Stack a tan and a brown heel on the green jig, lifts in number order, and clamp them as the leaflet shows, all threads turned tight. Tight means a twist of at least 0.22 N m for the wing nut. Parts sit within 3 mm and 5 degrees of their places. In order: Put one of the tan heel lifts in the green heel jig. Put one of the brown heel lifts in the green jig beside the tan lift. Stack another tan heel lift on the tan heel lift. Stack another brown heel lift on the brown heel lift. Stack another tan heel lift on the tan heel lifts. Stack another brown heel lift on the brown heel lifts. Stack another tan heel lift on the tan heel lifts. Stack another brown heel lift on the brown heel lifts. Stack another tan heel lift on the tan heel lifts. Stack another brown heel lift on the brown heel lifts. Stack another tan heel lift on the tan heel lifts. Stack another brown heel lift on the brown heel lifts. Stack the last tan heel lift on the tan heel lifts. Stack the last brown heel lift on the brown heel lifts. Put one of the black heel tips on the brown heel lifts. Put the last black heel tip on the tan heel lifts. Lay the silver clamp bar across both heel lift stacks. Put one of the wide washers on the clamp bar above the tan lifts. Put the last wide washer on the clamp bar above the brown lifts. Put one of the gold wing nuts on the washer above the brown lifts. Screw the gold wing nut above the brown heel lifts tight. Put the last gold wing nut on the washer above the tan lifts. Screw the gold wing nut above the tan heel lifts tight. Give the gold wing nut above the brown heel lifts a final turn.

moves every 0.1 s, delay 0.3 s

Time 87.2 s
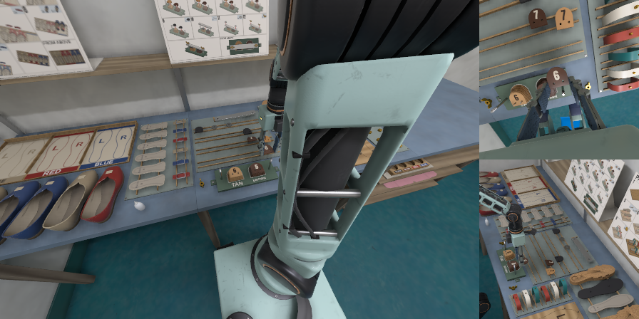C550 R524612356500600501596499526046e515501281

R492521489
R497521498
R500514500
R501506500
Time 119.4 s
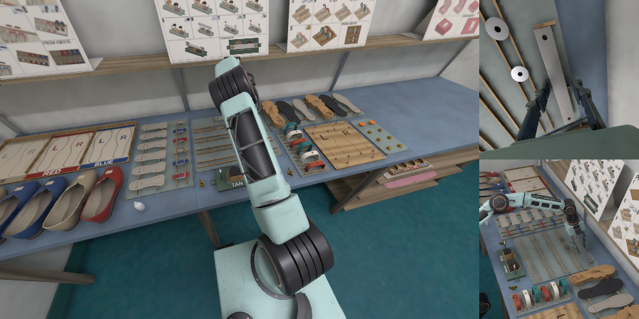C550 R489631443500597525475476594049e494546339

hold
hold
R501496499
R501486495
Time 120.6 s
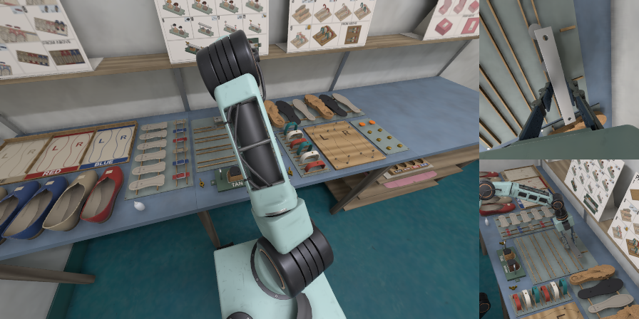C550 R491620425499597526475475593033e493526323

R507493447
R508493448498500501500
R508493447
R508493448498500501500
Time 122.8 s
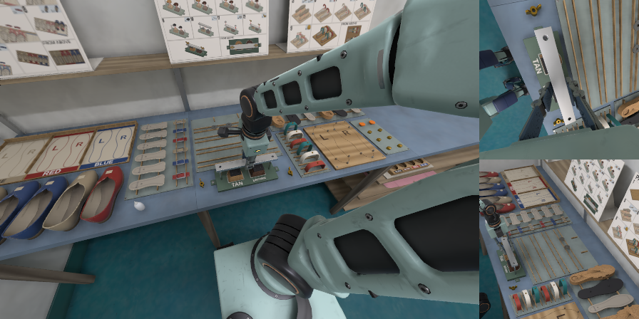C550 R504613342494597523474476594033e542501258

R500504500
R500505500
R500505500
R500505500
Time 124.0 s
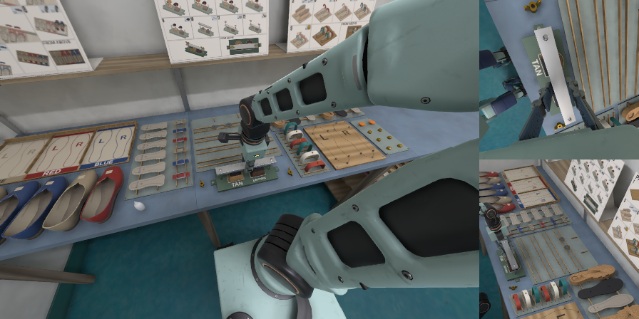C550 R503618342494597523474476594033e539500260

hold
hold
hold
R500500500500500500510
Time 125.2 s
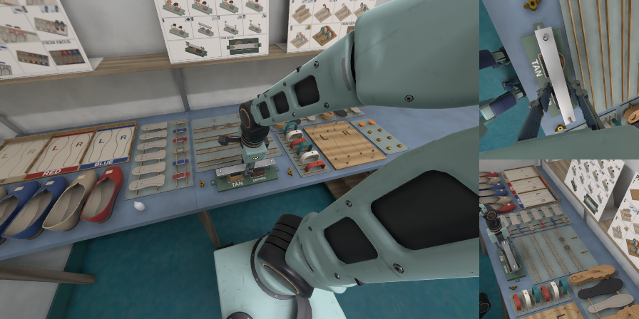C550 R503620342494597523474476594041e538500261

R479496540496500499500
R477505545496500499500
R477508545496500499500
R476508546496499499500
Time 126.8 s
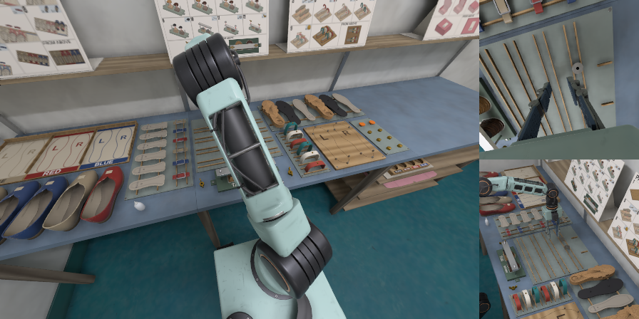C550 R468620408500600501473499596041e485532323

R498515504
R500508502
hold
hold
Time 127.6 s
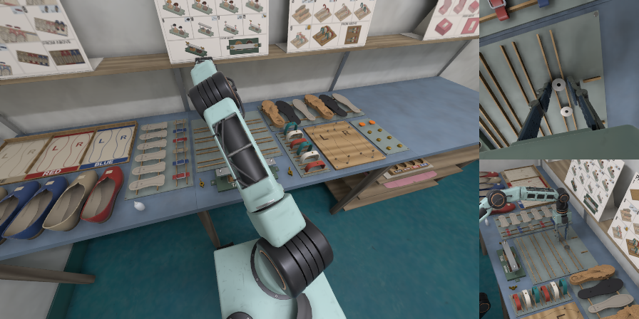C550 R462632419500600500473500596041e484548335

hold
hold
hold
R500496500
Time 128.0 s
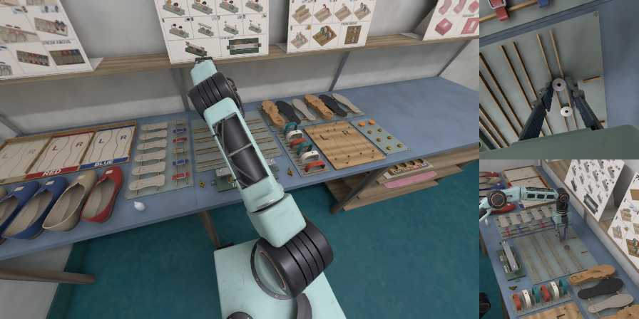C550 R462632419500600500473500596032e484548335

R500486499500500500490
R502477492500501500500
R505474477500503500500
R507477462500507500500
R508483454500512500500e496457457
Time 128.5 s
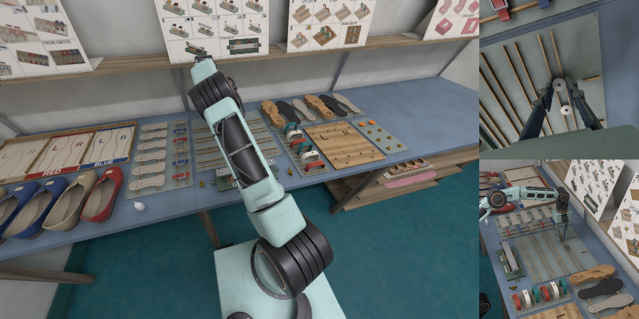C550 R462630418500600500473500596031e484547334

R509490452499516499500
R509493451499517499500
R510493450499517499500
R509493451499517500500
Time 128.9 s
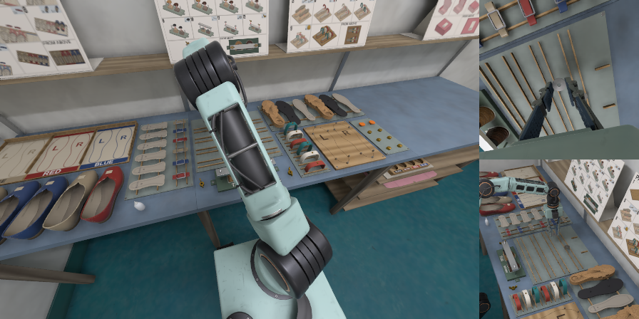C550 R465620404499600501484499599031e484530320

R509494450499517500500e511475461
R509493450499517499500
R509493450499517499500
R510493451498517500500
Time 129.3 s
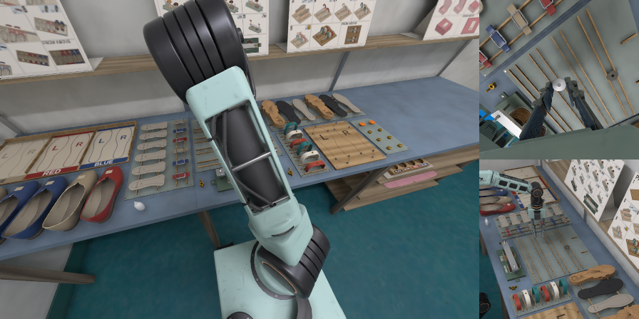C550 R470617382499600501510499599031e487515301

R510493450498516500500
R509493450499514499500
R508494454499511499500
R507497464
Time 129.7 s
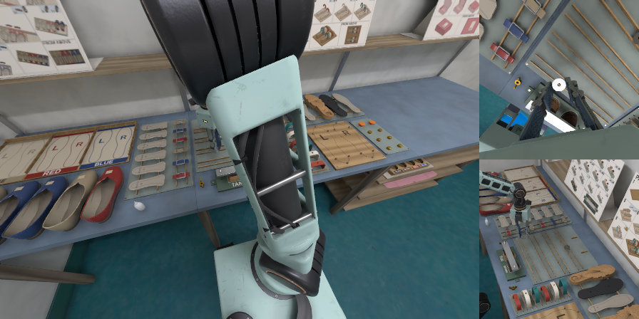C550 R474614360499600501535499594031e498505284

R505500474
R502503486
R501504494499501500500
R500503498
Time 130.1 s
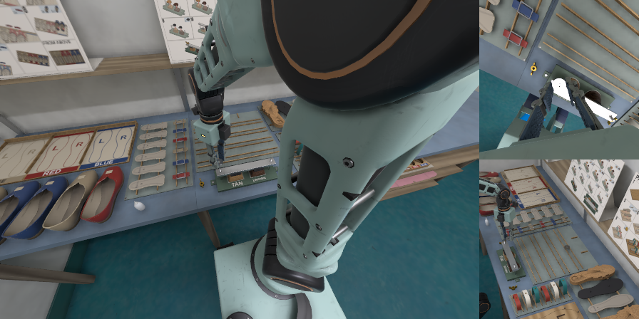C550 R478612341500600501549500587031e517499274

hold
hold
hold
hold
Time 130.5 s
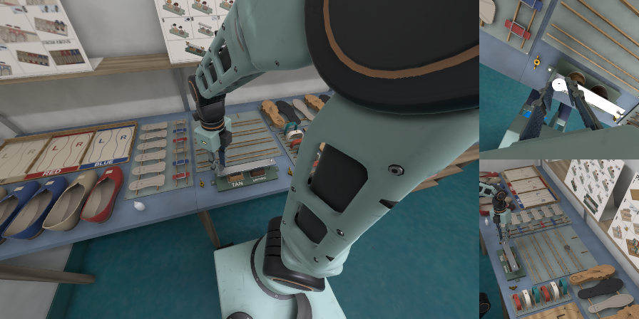C550 R479613336500600500550500587031e520499273

R500501500
R500503500
R501504500
R501504501
R500504500
R500505500
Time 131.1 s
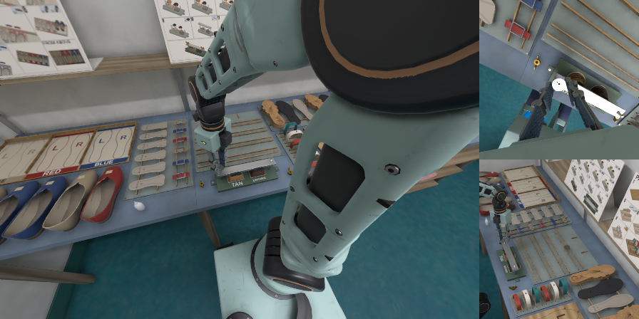C550 R479614336500600500550500587031e520499273

R500505500
R500505500
R500504500
R500504500
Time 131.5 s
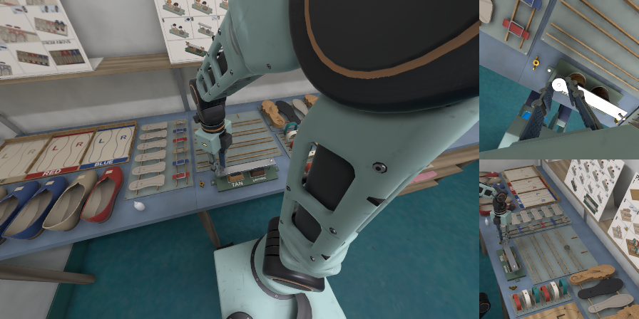C550 R479615337500600500550500587031e518499273

hold
R500501500
hold
hold
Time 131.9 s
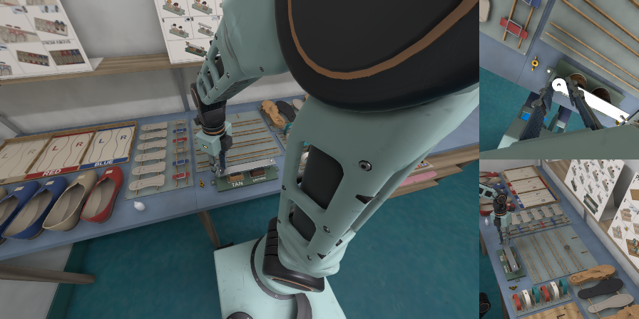C550 R479618337500600500550500587031e517500274

R500500500500500500510
hold
hold
hold
R500496500
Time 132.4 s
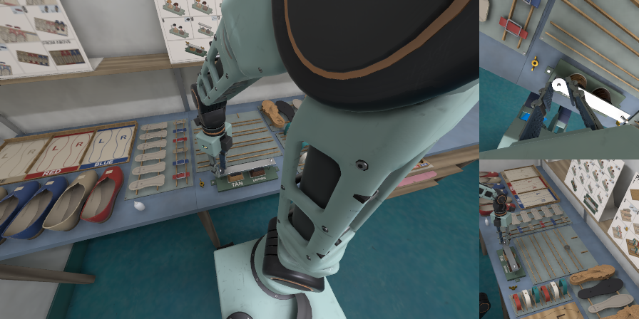C550 R479618337500600500550500587036e516500274

R500486501
R500480508500499500500
R501483526500498500500
R502492541500495500500
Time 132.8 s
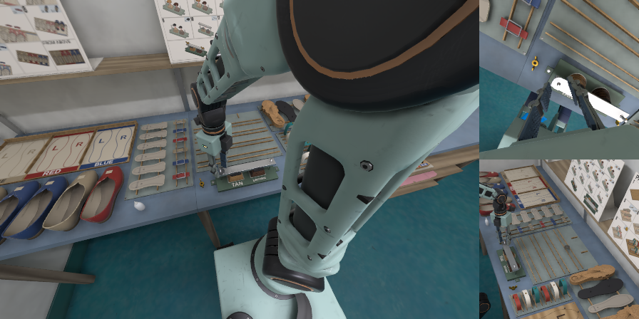C550 R479617337500600500550500587041e517499273

R502500548500490500500e453510521
R502505549501487500500
R502508550501485500500
R503508550501485500500
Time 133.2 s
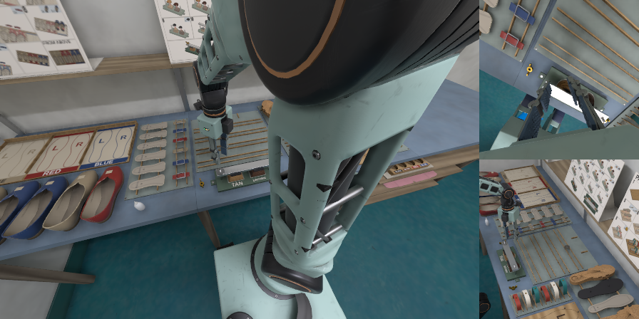C550 R479611349500600499544501590041e512500276

R502508549501485500500
R502507549501485500500
R502507550501485500500
R502508549501485500500e491525539
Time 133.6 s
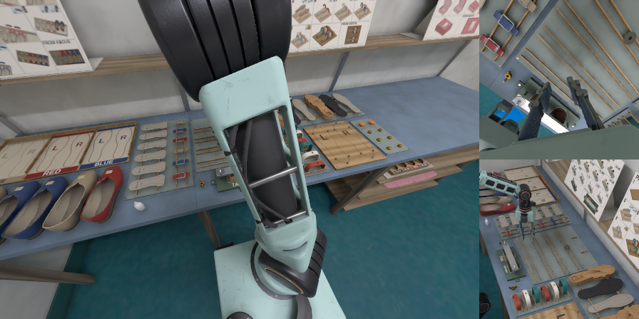C550 R480614369500600499526501596041e494508290

R502508549501485500500e494527539
R501507549501485500500e499529538
R502507549502485501500e503531539
R502510548501486501500
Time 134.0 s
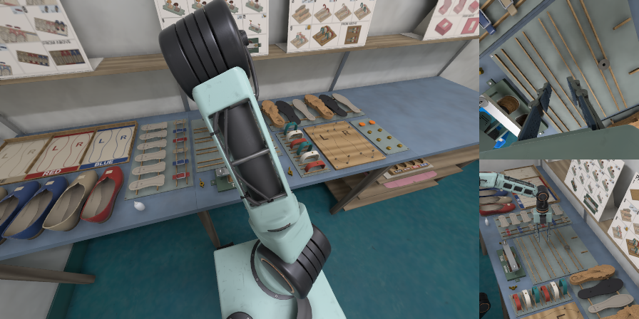C550 R481617390500600499503501600041e488519309

R502515546501488500500
R501520539501492500500
R500523525
R500522511502499501500
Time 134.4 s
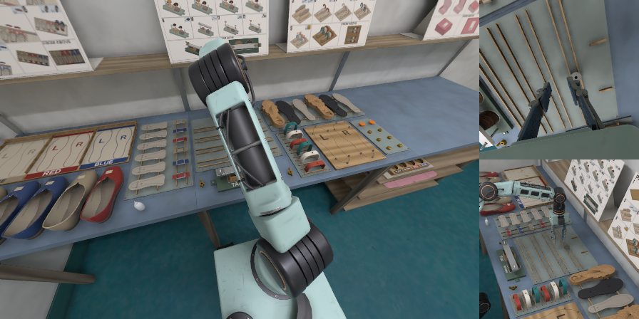C550 R481621414500600499479501598041e489534327

R500515504
R500507501
hold
hold
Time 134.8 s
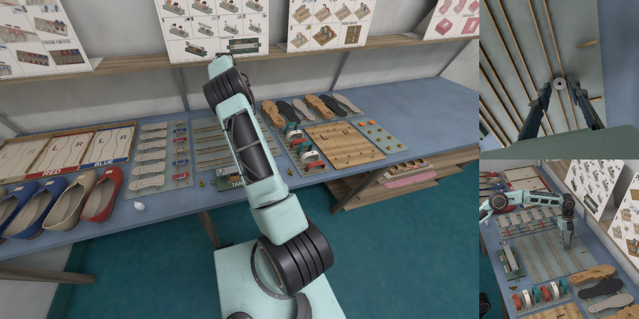C550 R481631424500600499473501596041e491547338

R500500500
hold
R500501500500500500484
R500500500
hold
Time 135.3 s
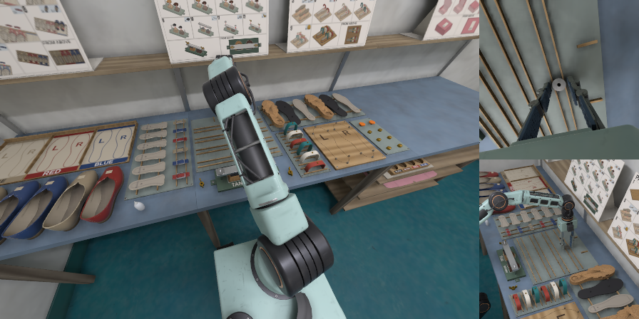C550 R481632424500600500473500596041e491547338

hold
hold
hold
R500496500
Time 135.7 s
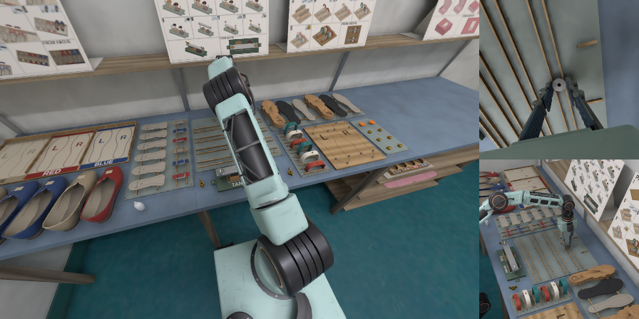C550 R481632424500600500473500596031e491547338

R501486499500500500490
R504477493500502500500
R512475480500505500500
R519478469500511500500e497463471
R523485463499520500500
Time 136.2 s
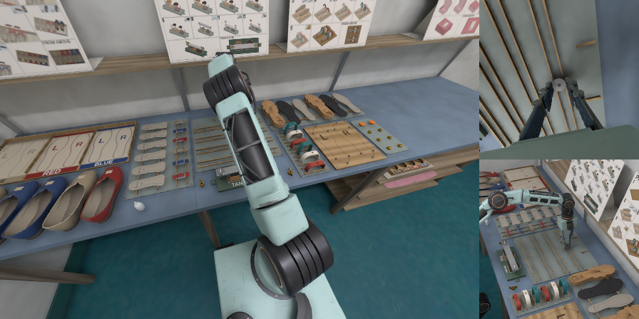C550 R481629424500600500473500596031e491546337

R523492462499527500500
R524494461499530499500
R524493461499530499500
R524494462499529499500
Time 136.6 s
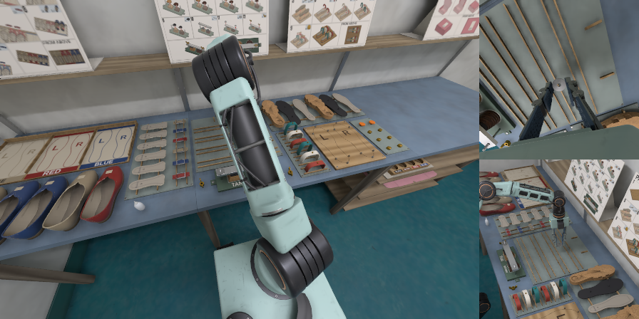C550 R490620410499600501496499600031e491531326

R524494461499529500500e502480471
R524494461499529500500
R524494461499530500500
R524494462499529500500
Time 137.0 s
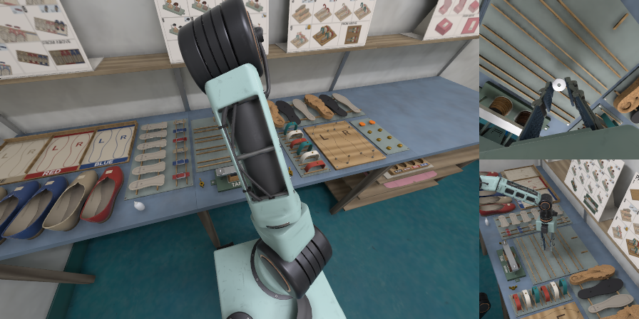C550 R501617393500600501540499592031e493518312

R523494461499529500500
R524493461499529499500e513485470
R525493461499528499500e516485469
R525494460499525500500
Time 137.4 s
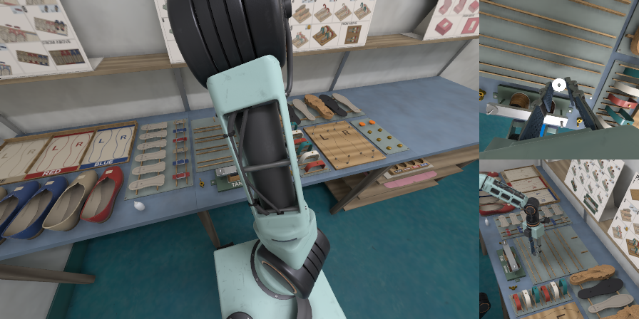C550 R512615376499600501576500565031e497510298

R523495462499518500500
R519497469498508499500
R514501478498502499500
R508504488
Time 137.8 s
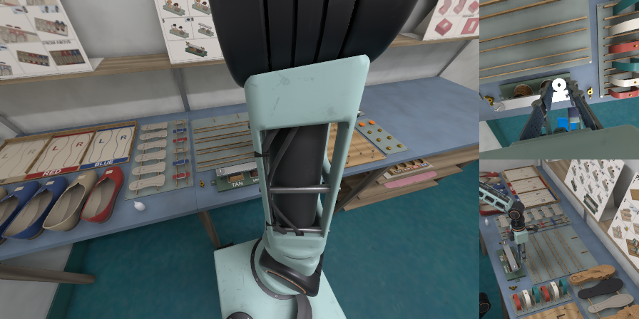C550 R523612359499600501595500530031e507502283

R503504495
hold
hold
R500499501
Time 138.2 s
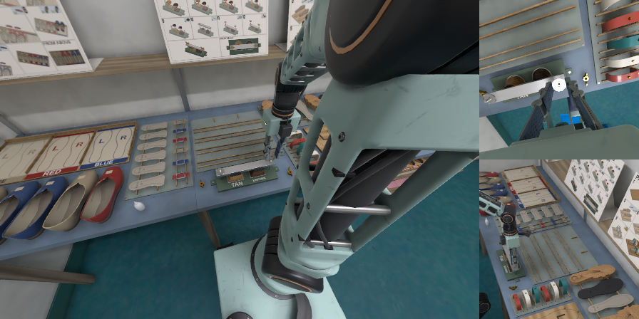C550 R528613351500600500596500526031e522499275

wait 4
R500500501
R500502501
R500503501
R500504501501500500500
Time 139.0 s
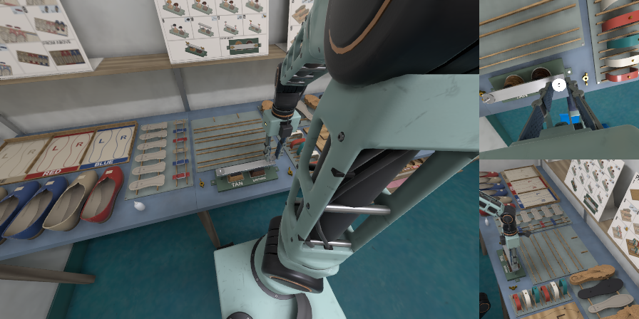C550 R528613350500600499596500527031e522499275

R500504501
R500504500
R499505500
R499506500
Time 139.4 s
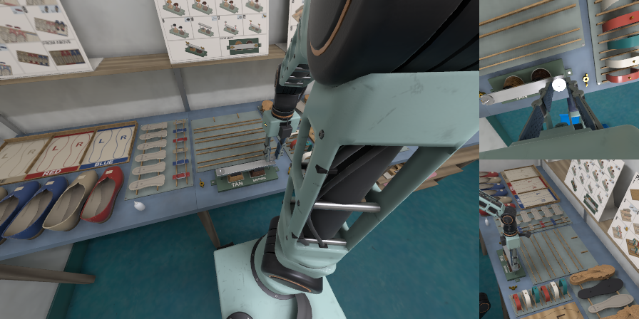C550 R528614351500600499596500526031e520500276

R500507500
R500505501
R500504501
hold
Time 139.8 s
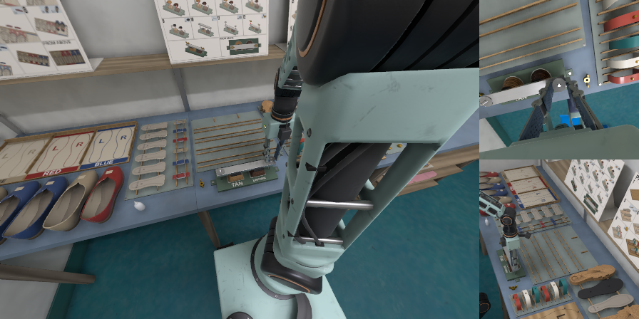C550 R528616351500600500596500526031e517500277

hold
hold
R500500501500500500510
R500500501500500500509
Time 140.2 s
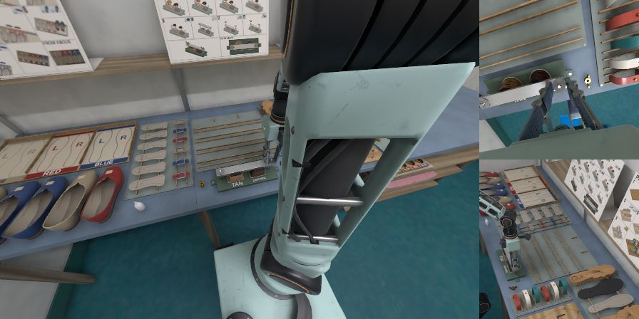C550 R528618350500600500596500526031e515500278

hold
hold
R500496500
R500487500
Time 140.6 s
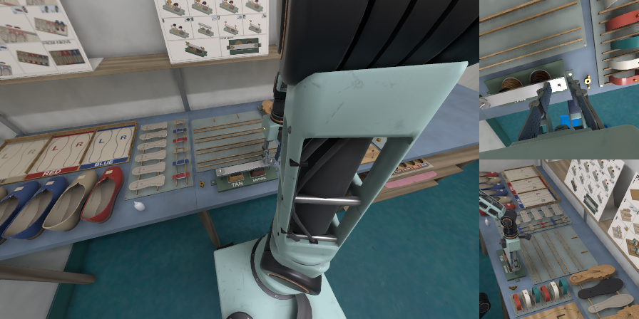C550 R528618351500600500596500526040e515500278

R503478499
R510474498500502500500e561500482
R518482497500504500500e550503486
R526502496500505500500e516502497
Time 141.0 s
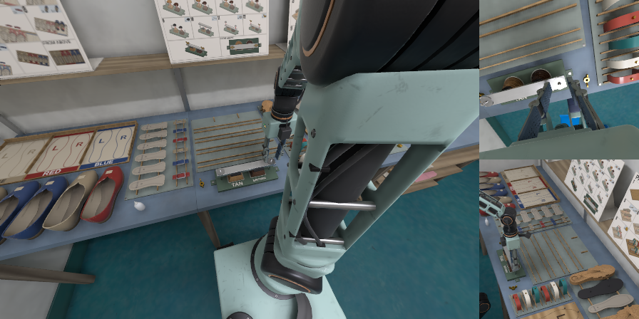C550 R528614351500600500596500526040e518500276

R530521495499505500500e503501507
R530530495500505500500e518504510
R529530495500504500500e530506509
R524525496500503499500
